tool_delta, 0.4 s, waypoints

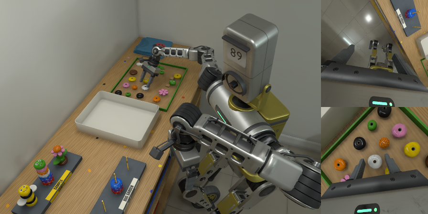R -90 1017 1289, -39 87 -32, -64 0 77, 57. L 63 669 448, 0 100 0, -33 0 95, 110. Base. Camera 1069, 0 69 73, 100 -1 0

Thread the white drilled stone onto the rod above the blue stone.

R485497524 B500500500
